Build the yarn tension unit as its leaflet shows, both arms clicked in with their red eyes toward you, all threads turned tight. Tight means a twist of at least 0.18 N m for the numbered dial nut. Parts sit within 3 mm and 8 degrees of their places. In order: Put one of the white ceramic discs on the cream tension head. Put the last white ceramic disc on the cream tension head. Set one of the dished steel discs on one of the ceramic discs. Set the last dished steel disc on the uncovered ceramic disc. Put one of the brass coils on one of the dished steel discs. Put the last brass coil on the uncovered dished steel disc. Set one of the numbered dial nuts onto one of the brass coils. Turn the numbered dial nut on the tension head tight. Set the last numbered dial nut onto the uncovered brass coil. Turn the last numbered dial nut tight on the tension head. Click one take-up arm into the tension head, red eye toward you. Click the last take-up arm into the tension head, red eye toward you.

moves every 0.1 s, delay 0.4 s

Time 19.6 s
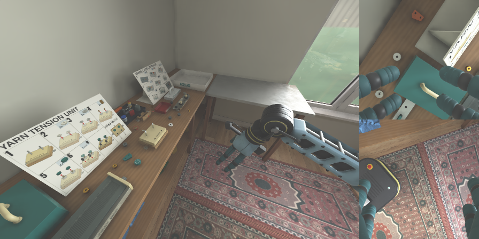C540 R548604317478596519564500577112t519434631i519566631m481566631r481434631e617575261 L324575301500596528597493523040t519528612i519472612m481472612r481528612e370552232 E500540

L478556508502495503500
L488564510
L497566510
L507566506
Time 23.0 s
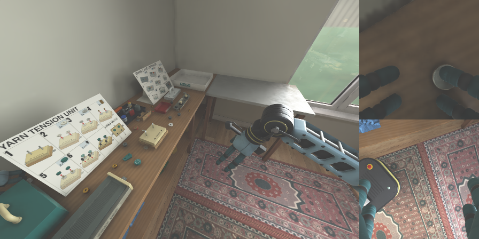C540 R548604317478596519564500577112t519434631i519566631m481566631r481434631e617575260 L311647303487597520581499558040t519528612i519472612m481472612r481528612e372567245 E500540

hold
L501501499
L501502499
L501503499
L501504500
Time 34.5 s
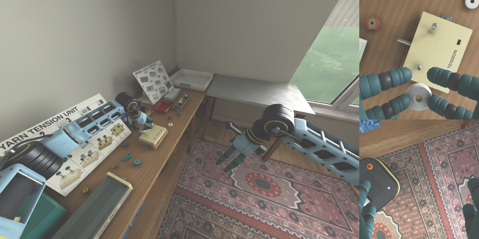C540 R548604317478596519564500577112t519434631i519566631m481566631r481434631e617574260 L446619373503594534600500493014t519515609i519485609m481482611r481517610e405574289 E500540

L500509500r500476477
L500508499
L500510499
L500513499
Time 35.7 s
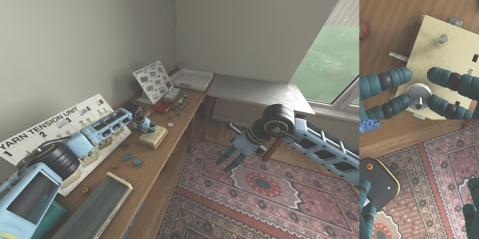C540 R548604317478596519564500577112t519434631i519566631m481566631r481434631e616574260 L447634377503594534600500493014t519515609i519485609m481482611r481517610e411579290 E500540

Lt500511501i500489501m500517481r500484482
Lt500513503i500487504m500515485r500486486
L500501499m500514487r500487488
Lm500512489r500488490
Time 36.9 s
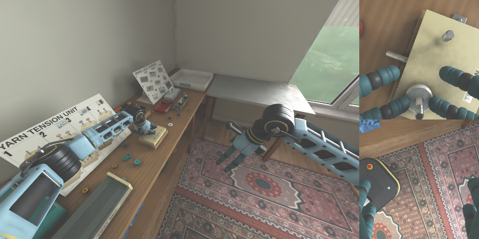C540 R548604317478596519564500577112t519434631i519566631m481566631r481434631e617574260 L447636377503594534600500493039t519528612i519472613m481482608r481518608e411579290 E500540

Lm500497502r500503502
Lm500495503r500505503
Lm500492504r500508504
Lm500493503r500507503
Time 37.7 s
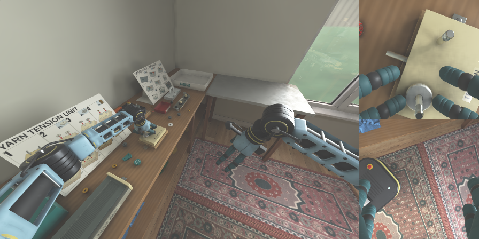C540 R548604317478596519564500577112t519434631i519566631m481566631r481434631e616574260 L447636377503594534600500493039t519528612i519472613m481475611r481525611e411579290 E500540

hold
hold
L499501498
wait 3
L499490499
L499478499
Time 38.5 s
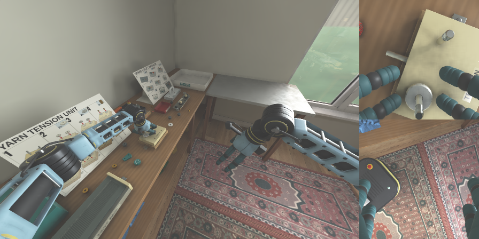C540 R548604317478596519564500577112t519434631i519566631m481566631r481434631e616574260 L446636377503594534600500493039t519528612i519472613m481472612r481528612e411579290 E500540

L499462499
L499452498500498500500
L497447495499491500500
L493448490498485500500
L486456482498480500500
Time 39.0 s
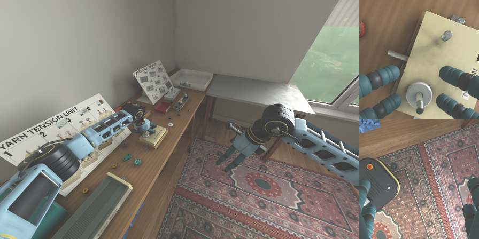C540 R548604317478596519564500577112t519434631i519566631m481566631r481434631e616574260 L446632377503594535600500493039t519528612i519472613m481472612r481528612e409577290 E500540

L479465473498478500500
L472477465498477500500
L468487460498477501500
L466494458498477501500
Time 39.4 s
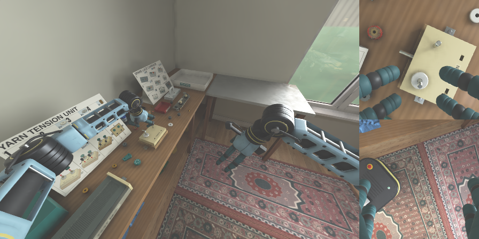C540 R548604317478596519564500577112t519434631i519566631m481566631r481434631e616574260 L445614375499594534600500504039t519528612i519472613m481472612r481528612e406570290 E500540

L466497458499477501500
L466499457499477501500
L467499457500477501500
L467499457500477502500
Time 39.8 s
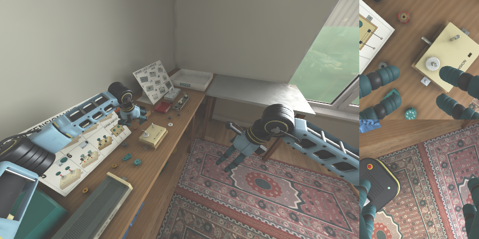C540 R548604317478596519564500577112t519434631i519566631m481566631r481434631e617574260 L434606362489594531594500533039t519528612i519472613m481472612r481528612e396569284 E500540

L466499457501477502500
L466499457501478502500
L467499458502478502500
L471499462502480502500
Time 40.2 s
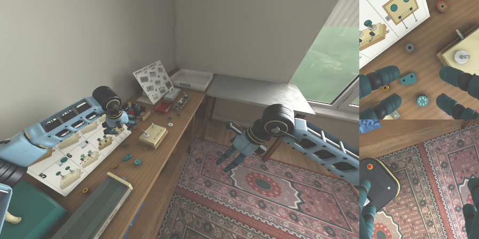C540 R548604317478596519564500577112t519434631i519566631m481566631r481434631e617574260 L423605348480594528582500557039t519528612i519472613m481472612r481528612e386568274 E500540

L476500469502483502500
L484501480
L492501490
L498501496499498500500
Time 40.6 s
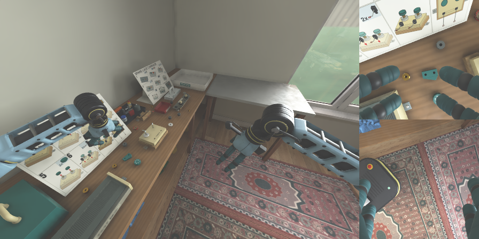C540 R548604317478596519564500577112t519434631i519566631m481566631r481434631e617574260 L411604334471592525565499576039t519528612i519472613m481472612r481528612e378566262 E500540

hold
hold
B500500501
B500500509
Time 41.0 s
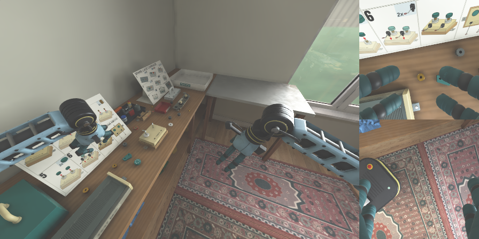C540 R548604317478596519564500577112t519434631i519566631m481566631r481434631e617574260 L407604329468592523558499581039t519528612i519472613m481472612r481528612e376565258 E500540

B499499524
B499498541
B498497555
B498496565
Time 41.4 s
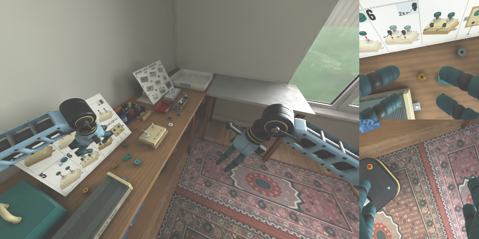C540 R548604317478596519564500577112t519434631i519566631m481566631r481434631e616574261 L407604329468592522557500582039t519528612i519472613m481472612r481528612e376565258 E500540

B498496569
L500500499 B499497568
B499497562
B499497551
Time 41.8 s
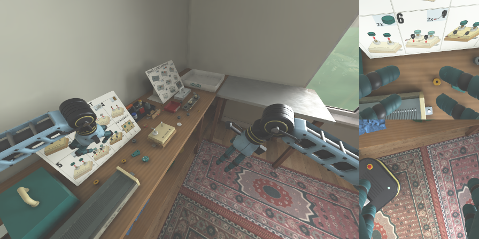C540 R548604317478596519564500577112t519434631i519566631m481566631r481434631e616574263 L407604329468592522557500582039t519528612i519472613m481472612r481528612e375565255 E500540

B499498536
B499500518
hold
hold
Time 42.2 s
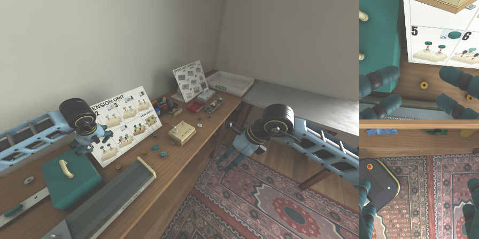C540 R548604317478596519564500577112t519434631i519566631m481566631r481434631e616574262 L407604329468592522557500582039t519528612i519472613m481472612r481528612e376565256 E500540

hold
hold
hold
hold
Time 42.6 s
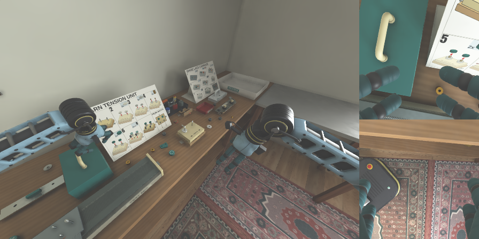C540 R548604317478596519564500577112t519434631i519566631m481566631r481434631e617574260 L407604329468592523557500582039t519528612i519472613m481472612r481528612e376565259 E500540

L486501499
L471502499
L455502499
L445503498
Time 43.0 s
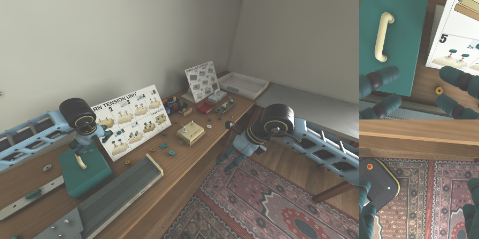C540 R548604317478596519564500577112t519434631i519566631m481566631r481434631e617574260 L407604329468592522557500582039t519528612i519472613m481472612r481528612e376565258 E500540

L439503498
L437503498
L437503499
L437503499
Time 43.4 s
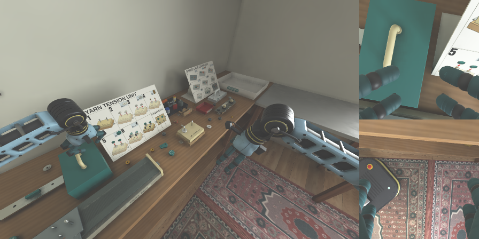C540 R548604317478596519564500577112t519434631i519566631m481566631r481434631e617574260 L392605329468592522557500582039t519528612i519472613m481472612r481528612e373563251 E500540

L437502499
L437502498
L437503498
L437504498
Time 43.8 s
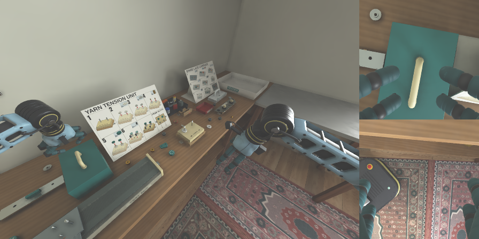C540 R548604317478596519564500577112t519434631i519566631m481566631r481434631e617574260 L370606329469592522557500582039t519528612i519472613m481472612r481528612e371559243 E500540

L439509499
L441516499
L448528499
L456539499
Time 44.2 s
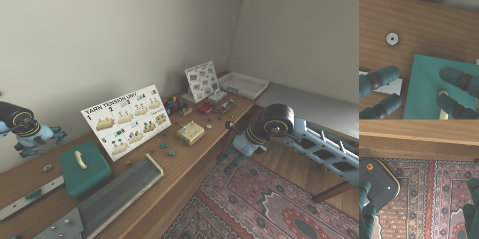C540 R548604317478596519564500577112t519434631i519566631m481566631r481434631e617574260 L351606329469592522557500582039t519528612i519472613m481472612r481528612e371558240 E500540

L467548499
L476552499
L483548499
L489539499
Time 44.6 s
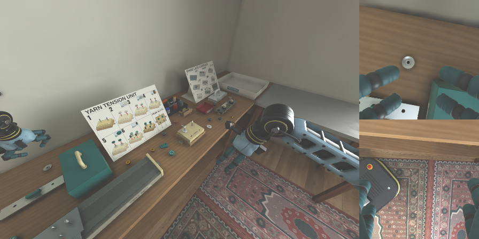C540 R548604317478596519564500577112t519434631i519566631m481566631r481434631e617574260 L330616329469593522557500582039t519528612i519472613m481472612r481528612e371561243 E500540

L495524499
L499512499
hold
hold
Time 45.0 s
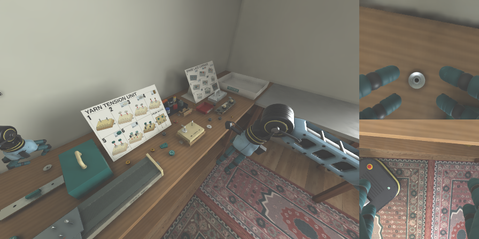C540 R548604317478596519564500577112t519434631i519566631m481566631r481434631e617574260 L324631328469592522557500582039t519528612i519472613m481472612r481528612e373566248 E500540

hold
hold
L501500500
L502500500
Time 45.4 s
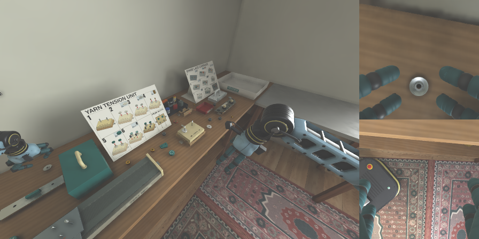C540 R548604317478596519564500577112t519434631i519566631m481566631r481434631e617574260 L323634329468592522557500582039t519528612i519472613m481472612r481528612e373567249 E500540

hold
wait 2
L501511499
L500522498500501500500
L500533498
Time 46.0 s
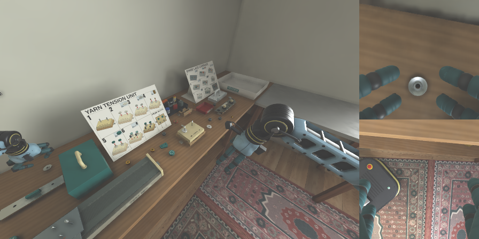C540 R548604317478596519564500577112t519434631i519566631m481566631r481434631e617574260 L324634329468592522557500582039t519528612i519472613m481472612r481528612e373567249 E500540

L500535499
L500530499
L501522499
L501513499
hold
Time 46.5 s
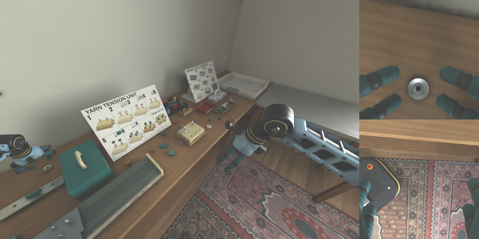C540 R548604317478596519564500577112t519434631i519566631m481566631r481434631e617574260 L323641329469592523558500581039t519528612i519472613m481472612r481528612e374570251 E500540

L501501499
hold
Lr500501500
Lt500497497i500503497m500503497r500497497
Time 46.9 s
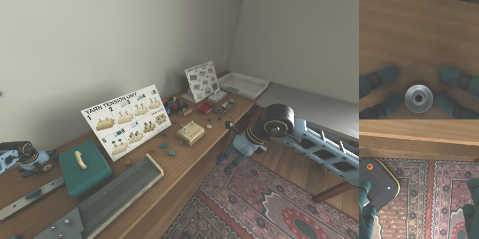C540 R548604317478596519564500577112t519434631i519566631m481566631r481434631e617574260 L323648328469592522558500581039t519528612i519472613m481472612r481528612e375573253 E500540

Lt500491497i500508497m500509497r500491497
L500501500t500490498i500509497m500510498r500490498
Lt500491499i500509498m500510499r500491499
Li500506499m500500499r500500499
Lt500499498i500502498m500503497r500496497
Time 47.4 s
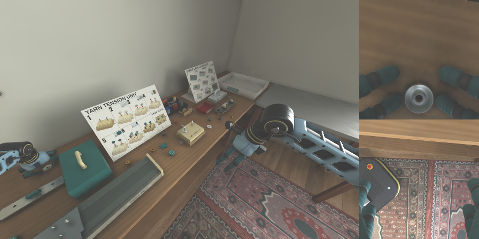C540 R548604317478596519564500577112t519434631i519566631m481566631r481434631e617574260 L323649328469592522558500581036t519526611i519474611m481474611r481526611e375573253 E500540

Lt500499498i500502497m500506496r500494496
Lt500498499i500503498m500508497r500493497
hold
Lt500499500
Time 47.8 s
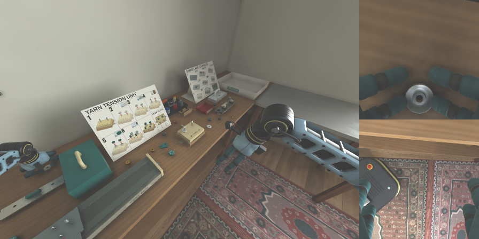C540 R548604317478596519564500577112t519434631i519566631m481566631r481434631e617574261 L323649329469592523558500581016t519516609i519483609m481479610r481521610e375573253 E500540

Li500502500m500505498r500494498
Lt500499499i500502499m500506497r500493497
Li500502499m500507497
Lt500498499i500502499m500507496r500492496
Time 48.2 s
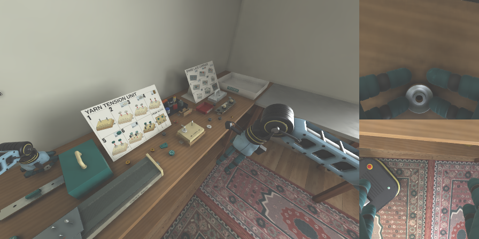C540 R548604317478596519564500577112t519434631i519566631m481566631r481434631e617574261 L323648329469592523558500581012t519514608i519486607m481482608r481519609e375573253 E500540

Li500502499m500508496r500491495
Lm500509495
Lt500499499i500502498r500490494
Li500502499
Li500501500m500508496r500491495
Lt500501501i500499501
Li500498501m500507496r500492496
Lt500503503i500495504m500504501r500495500
Lm500505501
Lr500494500
Lm500506500r500493499
hold
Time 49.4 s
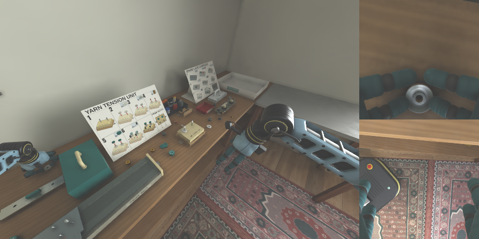C540 R548604317478596519564500577112t519434631i519566631m481566631r481434631e617574261 L323648329469592523558500581007t519513607i519489605m481482609r481519609e375573253 E500540

Lm500507498r500492497
Lm500508497
Lr500491496
Lm500509496r500490495
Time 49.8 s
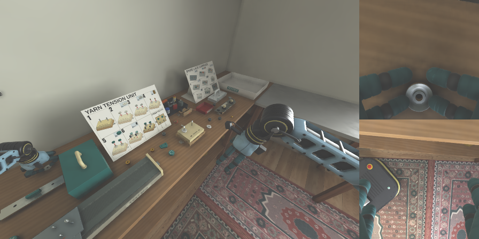C540 R548604317478596519564500577112t519434631i519566631m481566631r481434631e616574261 L323648329469592522558500581013t519515609i519485609m481482611r481518611e375573253 E500540

L500503499m500510496
L500494499r500489494
L500482499m500511495
L500464500r500488493
L500450499500501501500m500511493r500489493
L500441498499506500500m500512492
L502437498499511499500r500488492
L508437499498515498500m500513491
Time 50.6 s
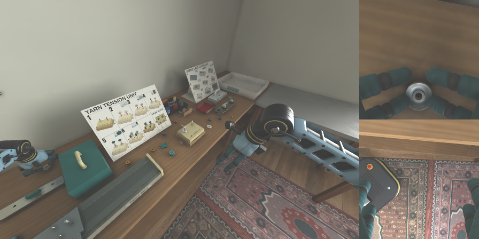C540 R548604317478596519564500577112t519434631i519566631m481566631r481434631e617574260 L324640328468592523558500581013t519515609i519485609m481482612r481517611e374570250 E500540

L517440499498516498500m500513490r500488491
L532452498498516498500
L547466498499516499500m500514489r500487490
L558480498499517499500m500514489
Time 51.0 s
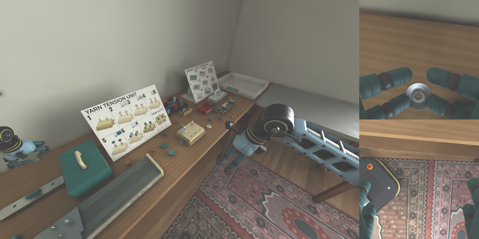C540 R548604317478596519564500577112t519434631i519566631m481566631r481434631e617574260 L324622329471593525566501575013t519515609i519485609m481482612r481517611e372563246 E500540

L563490499499517498500m500514488r500486489
L565497501498517498500m500515488
L565499504499517498500
L566499505499517498500m500515488r500485488
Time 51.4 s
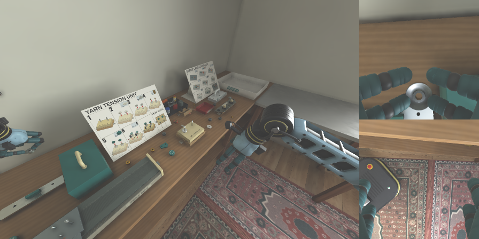C540 R548604317478596519564500577112t519434631i519566631m481566631r481434631e617574261 L340608329478593529581501559013t519515609i519485609m481482611r481518611e371558239 E500540

L566499503500516498500m500515487
L566499500500516498500m500516487r500484487
L566499496500516499500r500484486
L566499493500517499500m500516487r500483486
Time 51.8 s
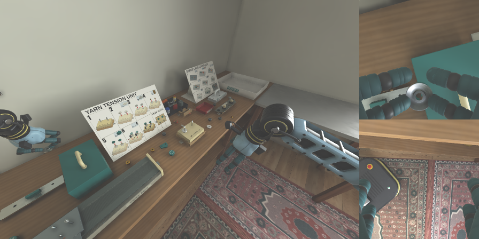C540 R548604317478596519564500577112t519434631i519566631m481566631r481434631e617574261 L360607330484594531590501544013t519515609i519485609m481483610r481518611e370556236 E500540

L565499490501517499500r500482485
L565499491501517499500
L565499493501517499500m500517486r500482484
L566499496501517499500r500481484
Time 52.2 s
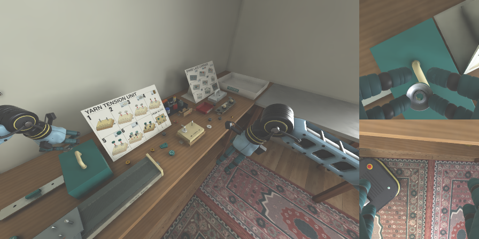C540 R548604317478596519564500577112t519434631i519566631m481566631r481434631e617574261 L382606330490594534596500527013t519515609i519485609m481483610r481518611e370556236 E500540

L565500497502517499500r500481483e503511524
L564500497502516499500e504510527
L561499497502515500500m500518485r500480482
L553499498502513500500
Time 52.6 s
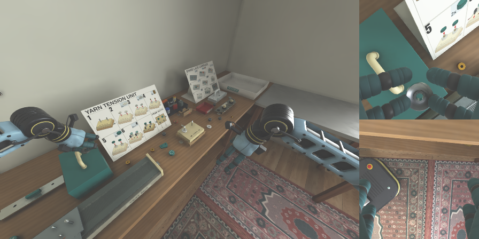C540 R548604317478596519564500577112t519434631i519566631m481566631r481434631e617574261 L404605327497593536600500507013t519515609i519485609m481483610r481518611e370558240 E500540

L541499498502511500500
L525500498m500519484r500479481
hold
Lm500520483r500479480
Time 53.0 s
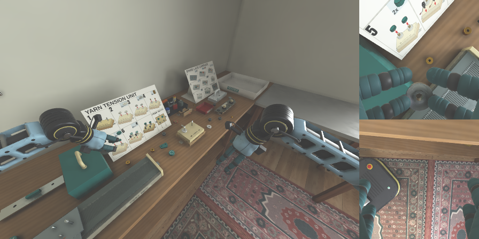C540 R548604317478596519564500577112t519434631i519566631m481566631r481434631e617574260 L427605327504592538599501487013t519515609i519485609m481483610r481518610e372562249 E500540

L501501499
Lr500478479
Lm500521483
hold
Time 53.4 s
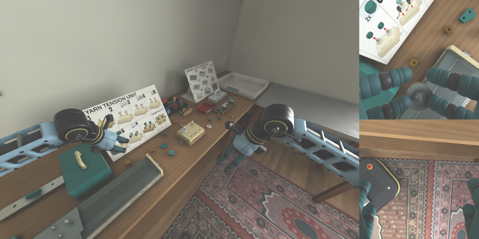C540 R548604317478596519564500577112t519434631i519566631m481566631r481434631e617574260 L432605327506592539599500483013t519515609i519485609m481483610r481518610e373564252 E500540

Lm500521482r500477478
L499501499m500522481
Lr500477478
L499501499
Lm500523480
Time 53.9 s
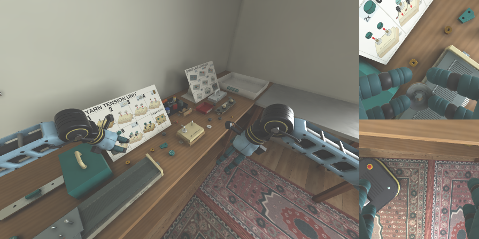C540 R548604317478596519564500577112t519434631i519566631m481566631r481434631e617574260 L432605327506592539599500483013t519515609i519485609m481482610r481518610e374564252 E500540

Lr500476477
Lm500523479
Lm500524479
Lm500524478r500475476 B501498501
B503494505
B505487511
Lm500525477 B508479518
